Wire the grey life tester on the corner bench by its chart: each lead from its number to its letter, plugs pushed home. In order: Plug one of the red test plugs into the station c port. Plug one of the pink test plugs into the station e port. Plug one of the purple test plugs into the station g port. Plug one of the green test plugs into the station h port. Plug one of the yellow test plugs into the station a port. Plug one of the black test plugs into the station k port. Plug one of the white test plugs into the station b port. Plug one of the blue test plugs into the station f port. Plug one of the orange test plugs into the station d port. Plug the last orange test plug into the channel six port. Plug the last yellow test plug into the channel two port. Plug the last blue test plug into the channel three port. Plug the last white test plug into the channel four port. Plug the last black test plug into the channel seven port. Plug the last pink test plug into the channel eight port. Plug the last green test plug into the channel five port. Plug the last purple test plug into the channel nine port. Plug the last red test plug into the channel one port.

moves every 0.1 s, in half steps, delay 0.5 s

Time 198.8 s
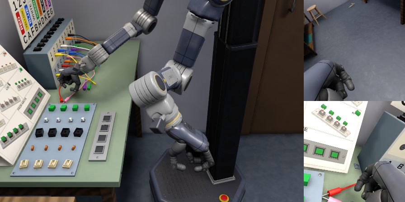C535 R406672527473596489413481545010t517529606i518565608m506543574r490540566l479539559e493617582 L521639377491597478401493508010t518471606i518435607m506457574r490460566l478461559e519619459

R495524493500506500500
R499522497
R502520501
R501512503
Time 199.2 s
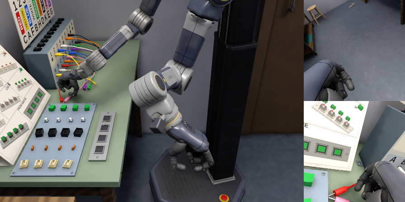C535 R403678524472596491417481553010t517529606i518565608m506543574r490540566l479539559e487615575 L521639377491597478401493508010t518471606i518435607m506457574r490460566l478461559e519619459

hold
hold
R501502503500502500500
hold
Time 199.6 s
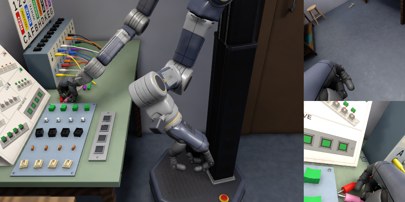C535 R402683523472596492419481555010t517529606i518565608m506543574r490540566l479539559e485614572 L521639377491597478401493508010t518471606i518435607m506457574r490460566l478461559e519619459

hold
hold
Rt500504500i500496500
Ri500495500
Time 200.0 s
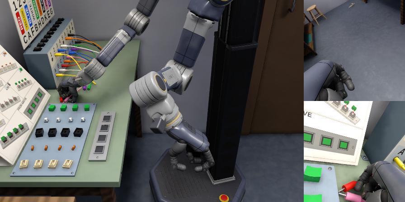C535 R402683523472596492419481555009t517529606i518565608m506543574r490540566l479539559e485614571 L521639377491597478401493508010t518471606i518435607m506457574r490460566l478461559e519619459

Rt500504500
Rt500503500i500495500
Rt500503500i500495500
Rt500503500i500495500
Ri500500499
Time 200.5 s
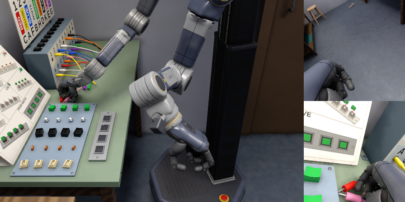C535 R402683523472596492419481555008t517530606i518563608m506543574r490540566l479539559e485614571 L521639377491597478401493508010t518471606i518435607m506457574r490460566l478461559e519619459

Rt501504498i501495497m500500499r500500499
Rt501510495i502489494m500500497r500500497l500500498
Rt502513492i503485491l501500497
Rt500509495i502490494m500500497r500500497
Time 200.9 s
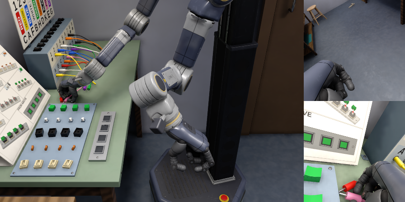C535 R402683523472596492419481555002t517533606i518558608m506543574r490540566l479539559e485614571 L521639377491597478401493508010t518471606i518435607m506457574r490460566l478461559e519619459

Rt499504498i501494497m500500497r500500497l501501497
R502496501t499504498m500500497r500500497
R503484502m500500497r500500497l500500498
R508472502m500500497r500500497l500500498
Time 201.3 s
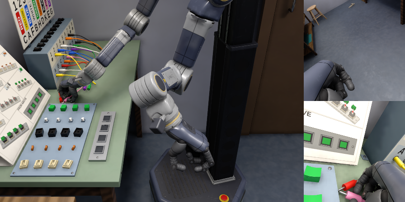C535 R402683523472596492419481555001t518535606i518557608m506543572r490540564l479539558e485614571 L521639377491597478401493508010t518471606i518435607m506457574r490460566l478461559e519619459

R521470507498502499500
R539474513498506499500m500500497r500501498l500501498e524512523
R562480521498512499500
R584484527498516496500t500505497i501493496m500501498r499501498l500501499
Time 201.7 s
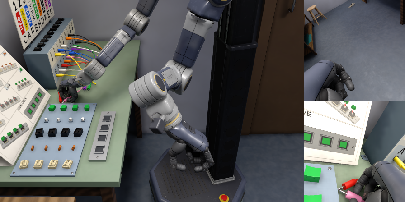C535 R402683523472596492419481555001t518534606i518557608m506543568r490540561l479540555e485614572 L521639377491597478401493508010t518471606i518435607m506457574r490460566l478461559e519619459

R598484535496518495500t500507496i502492495r499501499l500501499
R602484544496520495500t500509495i502491494m500501499
R590486556497522494500t500510494i502489493r500501499l500501499
R572486564497522494500t500511494i502488492r500501499
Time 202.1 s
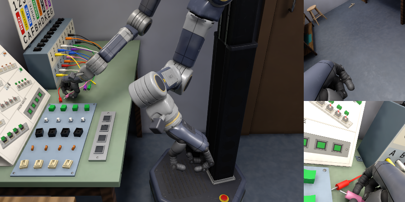C535 R407678524472596492420482557001t518534606i518557608m506543565r491540558l479540553e489616575 L521639377491597478401493508010t518471606i518435607m506457574r490460566l478461559e519619459

R552484578496520495500t501513493i503487491r500501499
R536482599495522497500e624488423
R523484612495522497500t501515492i502485491r500501500e578484441
R512486617496520495500e541488461
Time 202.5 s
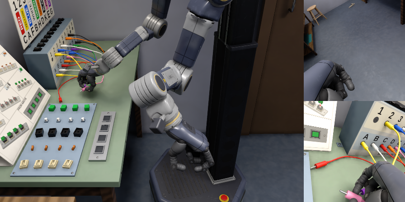C535 R429674533475596493429487569001t518535606i519557608m506544563r490542557l478541551e516624578 L521639377491597478401493508010t518471606i518435607m506457574r490460566l478461559e519619459

R506486619496520495500
R504486618495522497500
R505484616495522497500t500513493i503486491
R505484616495520497500t499509496i502490495m500501499
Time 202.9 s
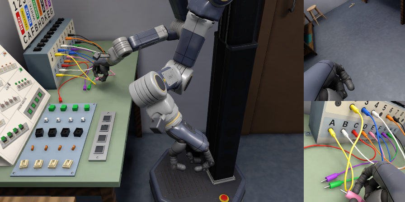C535 R438670548477597493439492579001t518535606i519556608m506545563r490543556l478542551e538624566 L521639377491597478401493508010t518471606i518435607m506457574r490460566l478461559e519619459

R505484616495520497500t500507497i502492496
R504484615495520497500
R504484615495520497500
R504484615495520497500
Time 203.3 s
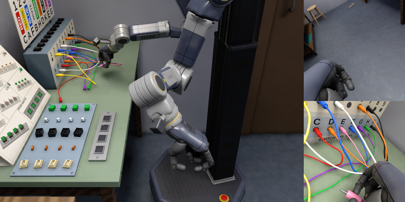C535 R440667576479597492454498589001t519535606i519556608m506545563r490543556l478542551e543622559 L521639377491597478401493508010t518471606i518435607m506457574r490460566l478461559e519619459

R491478612494524499500
R473470609494526499500
R446458591492526498500
R418450566492524498500e400480607
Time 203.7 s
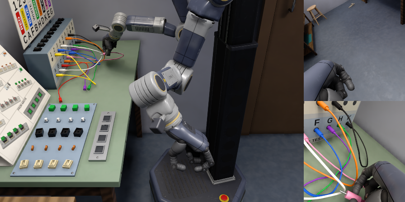C535 R441664601480598491468502595001t518534606i520556609m506546562r490543556l478542551e535624562 L521639377491597478401493508010t518471606i518435607m506457574r490460566l478461559e519619459

R409450543494522499500t500508496i500491495e403470594
R417458524496518500500t501510495i501489494
R429472512497512501500t501512494i502488493
R435488509497508501500t501513493i503487492
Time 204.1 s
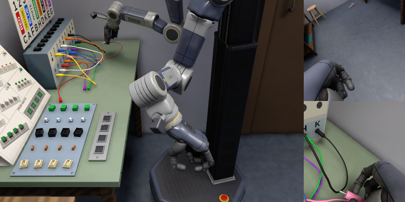C535 R437658625480597489485508599001t518534606i520556609m506546562r490543556l478542551e520625577 L521639377491597478401493508010t518471606i518435607m506457574r490460566l478461559e519619459

R446502506497506501500t500512494i501488493
R457510503499504502500t500510495i502490494
R474510501t500508496i501491495
R490504501i498492495
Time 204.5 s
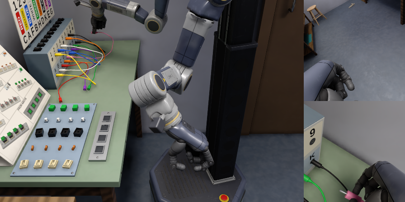C535 R418649633479597488500513599001t518534606i519556609m506546562r490543556l478542551e501618592 L521639377491597478401493508010t518471606i518435607m506457574r490460566l478461559e519619459

hold
hold
R503498499
hold
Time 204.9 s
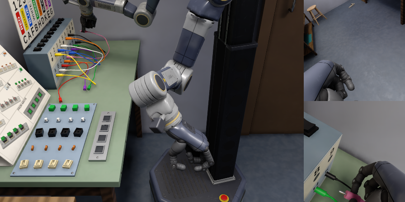C535 R407650635478597487504514599001t518534606i520556609m506546562r490543556l478542551e492613595 L521639377491597478401493508010t518471606i518435607m506457574r490460566l478461559e519619459

R496498500500502500500
R483494502499504497500
R476492502500504496500
R478496502
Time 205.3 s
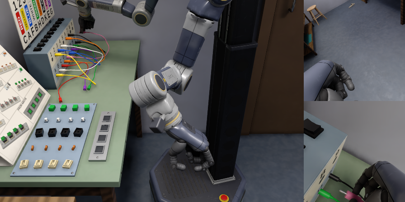C535 R407651635478597487504514599001t518534606i518556609m506546562r490543556l478542551e492613595 L521639377491597478401493508010t518471606i518435607m506457574r490460566l478461559e519619459

R481498501
R483498502
R486498501
R487498499500502500500
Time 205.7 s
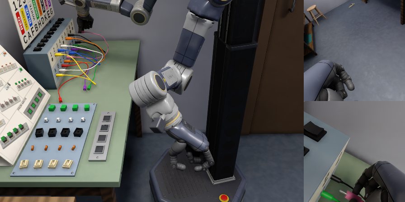C535 R404650635479597487506514599001t518534606i518556609m506546562r490543556l478542551e490612596 L521639377491597478401493508010t518471606i518435607m506457574r490460566l478461559e519619459

R487498499500506500500
R487498499500508500500
R491498500
R496498500500502500500
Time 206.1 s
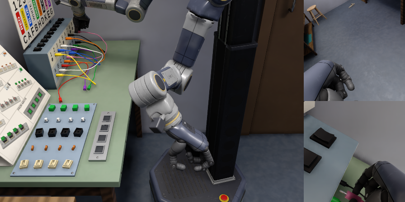C535 R399650635480597488506514599001t518534606i518556609m506546562r490543556l478542551e485608597 L521639377491597478401493508010t518471606i518435607m506457574r490460566l478461559e519619459

Rt500509496i502490494
Rt501511495i503489493
Rt501513494i503487492
Rt501514492i500486490
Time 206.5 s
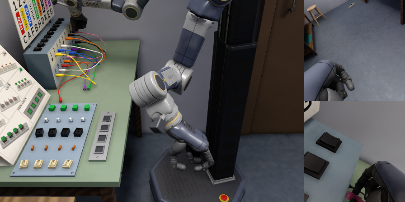C535 R396650635480597488511514598001t517534606i518556609m506546562r490543556l478542551e481605597 L521639377491597478401493508010t518471606i518435607m506457574r490460566l478461559e519619459

R499498497500500500500t504521487i499480484m500499501l500500501
R500498500500504500500t505520488i503480485
R497498501500506500500t504516491i502484488m500500499r500500499l500500499
R495498501501506498500t504513493i502487491m500501499l500500499
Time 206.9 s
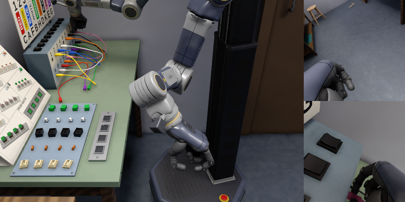C535 R396650636480597488511514598001t517535606i524556609m506546562r490543556l478542551e480605597 L521639377491597478401493508010t518471606i518435607m506457574r490460566l478461559e519619459

R493498501501506498500t505515491i503484489
R490498501498506499500t505518490i503482487
R487498502498508499500t506520488i504480485m500500501
R485498503500510500500t506523485i505478482l501500501
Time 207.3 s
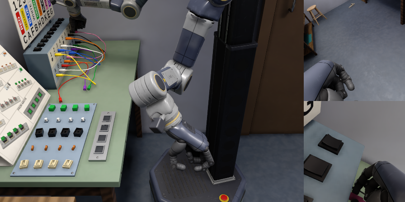C535 R395650635480597489513514598001t515535606i519556609m506545563r490543556l478542551e479604597 L521639377491597478401493508010t518471606i518435607m506457574r490460566l478461559e519619459

R483498502500510500500t507525483i505476480
R480498503500510500500t508526482i506475479
R483498502500508500500
hold
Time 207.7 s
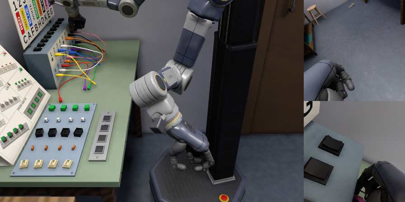C535 R394650635481598489519514597001t514535606i519556609m506546562r490543555l478542550e476601596 L521639377491597478401493508010t518471606i518435607m506457574r490460566l478461559e519619459

hold
R496500502t508520488i504480485
R506500501500500500500t503507497i501492496
R508502502t500499500i500501500
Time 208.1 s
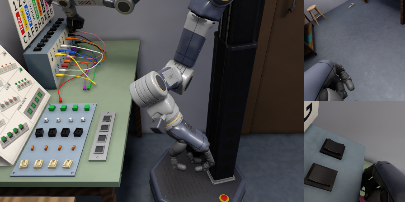C535 R393650635481598491526514596000t512536606i519556609m506546563r490543555l478542551e472597596 L521639377491597478401493508010t518471606i518435607m506457574r490460566l478461559e519619459

R511500501t500498500i500502500
R518488501t500497500i500503500
R525474500t500495500i500504500
R537464500500498500500t501489500i498513499m500499505r500498504l500498504e528520511
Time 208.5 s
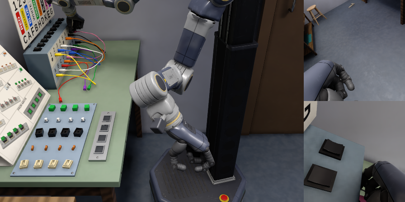C535 R393650635481598491526514596000t513536606i519556609m506546563r490543555l478542551e473598596 L521639377491597478401493508010t518471606i518435607m506457574r490460566l478461559e519619459

R547462494500496500500t501483503i498519499m500498507r500499504l500499503
R558468475500492500500t500483511i497523511m500498507r500498506l501498505
R561476454500490500500t501481517i498518517m500500506l500500503
R553492427501490498500t502486514m500500504r500500502l500500503
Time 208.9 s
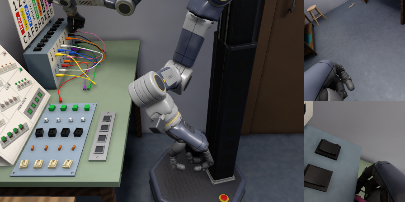C535 R395647635481598491526514595005t512532606i519560609m506546563r490543555l478542551e475601596 L521639377491597478401493508010t518471606i518435607m506457574r490460566l478461559e519619459

R544504403501490498500t503491507i500506505m500500503r500500502l500500502
R539510387501488498500t501497502r500500502
R541510380501486498500t501499500l500500501e537528463
R542512379501486498500t500499500r500500502l501500501e535524467
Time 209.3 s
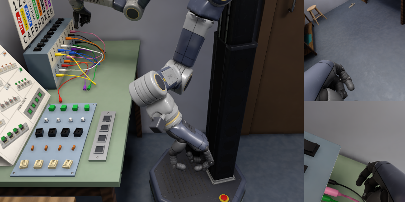C535 R407641630481598490521514597038t513511618i515586620m506543571r490541562l478540556e486609596 L521639377491597478401493508010t518471606i518435607m506457574r490460566l478461559e519619459

R541512380500488500500r500500502e530520467
R541512380498488499500t499500500
R541512380501486498500l500499501
R541512380501486498500
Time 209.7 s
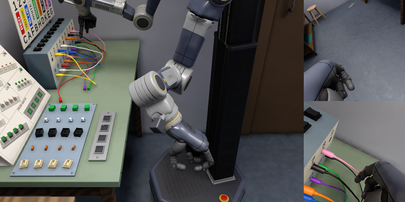C535 R416642607483598490513512598050t515502625i515592625m506543574r490541564l478540558e495617587 L521639377491597478401493508010t518471606i518435607m506457574r490460566l478461559e519619459

R541512380500486500500
R538512388500488500500
R533514397499490497500
R524522410499490497500e483496486
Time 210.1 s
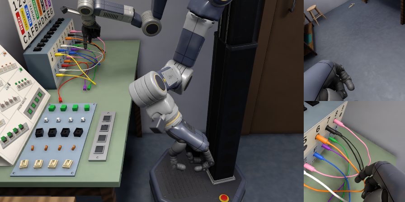C535 R424645581484598489503512599050t515502625i515592625m506543574r490541566l479539559e501621580 L521639377491597478401493508010t518471606i518435607m506457574r490460566l478461559e519619459

R514528423500492500500e482496487
R506538432500494500500e481494485
R501546438498494499500
R492554445498494499500
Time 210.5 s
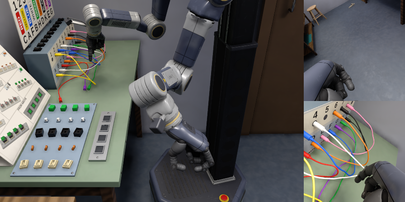C535 R432648556486598489494511599050t515502625i515592625m506543574r490541566l479539560e502622574 L521639377491597478401493508010t518471606i518435607m506457574r490460566l478461559e519619459

R488556452
R489548464
R491534476499498502500
R496518491
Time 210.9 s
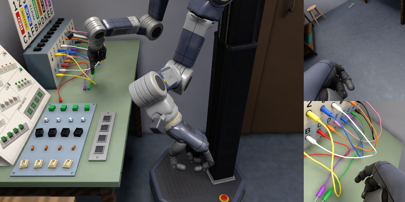C535 R434656540487598488489510599050t515502625i515592625m506543574r490541566l479539560e498620571 L521639377491597478401493508010t518471606i518435607m506457574r490460566l478461559e519619459

hold
hold
hold
R502500501
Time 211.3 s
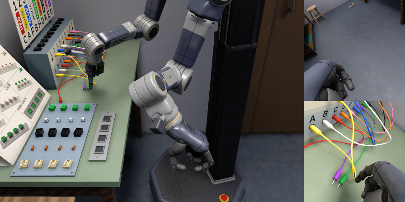C535 R431667531487598488487510599050t515502625i515592625m506543574r490541566l479539560e494619567 L521639377491597478401493508010t518471606i518435607m506457574r490460566l478461559e519619459

hold
R495504504
R483512509
R474520513
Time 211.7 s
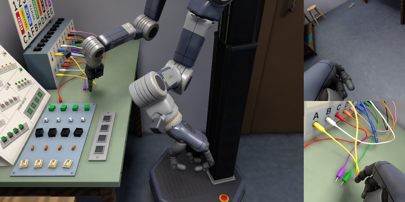C535 R431667531487598488487510599050t515502625i515592625m506543574r490541566l479539560e494619567 L521639377491597478401493508010t518471606i518435607m506457574r490460566l478461559e519619459

R470524517
R474524522
R485518526
R494516527
R498514524
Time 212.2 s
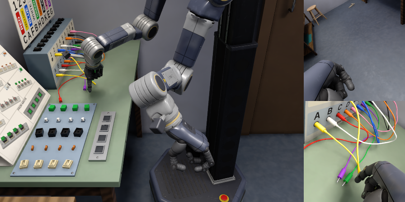C535 R428669532487598488487510599050t515502625i515592625m506543574r490541566l479539560e493618567 L521639377491597478401493508010t518471606i518435607m506457574r490460566l478461559e519619459

R500516516
R502518508
R508516502
R517508498
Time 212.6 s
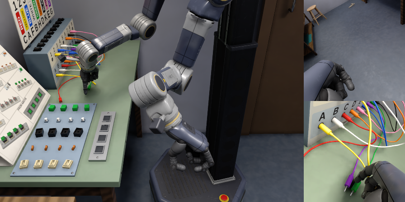C535 R424674537487598488487510599050t515502625i515592625m506543574r490541566l479539560e493618568 L521639377491597478401493508010t518471606i518435607m506457574r490460566l478461559e519619459

R524500495
R527500490i499499500
R526500487
R525500489
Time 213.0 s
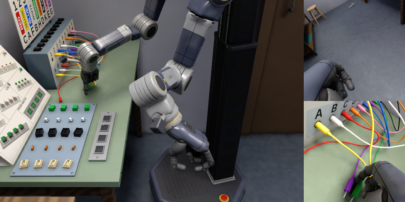C535 R423678539487598488487510599050t515502625i515592625m506543574r490541566l479539560e494619568 L521639377491597478401493508010t518471606i518435607m506457574r490460566l478461559e519619459

R519494488i500498501
R508484482
R504474481500496500500i500499500
R510470483500488500500
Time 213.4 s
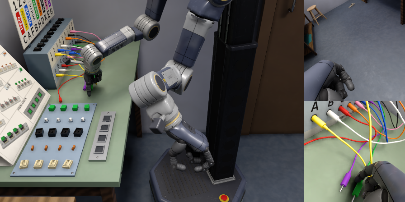C535 R428678537487598488487510599051t515502625i515593625m506543574r490541566l479539560e497620568 L521639377491597478401493508010t518471606i518435607m506457574r490460566l478461559e519619459

R521474491501474503500
R534486505502460508500i500501500e557520533
R540494514502452508500
R542496515501452507500
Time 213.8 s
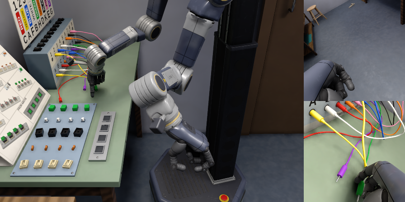C535 R431676534487598488486510599050t515502625i515591626m506543574r490541566l479539560e497620568 L521639377491597478401493508010t518471606i518435607m506457574r490460566l478461559e519619459

R534496513501460507500
R525496509501472507500
R513498505501482505500
R505500503
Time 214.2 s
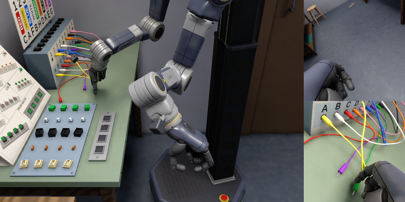C535 R436672533487598486464508593050t515502624i515592625m506543574r490541566l479539560e508623573 L521639377491597478401493508010t518471606i518435607m506457574r490460566l478461559e519619459

hold
hold
hold
R501500503500496500500t500503497i500493493
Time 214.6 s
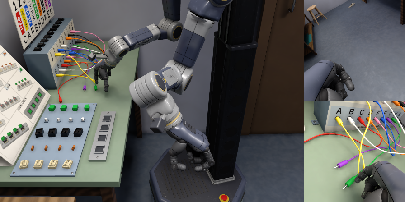C535 R442671535487598483442506581050t515502624i515592625m506543574r490541566l479539560e524625573 L521639377491597478401493508010t518471606i518435607m506457574r490460566l478461559e519619459

R499502502500488500500t501509491i500488485
R496502502500480500500t501512483i501488483
R495502501502474501500t501509485i502491489
R493504501501468503500t501510491i502490496
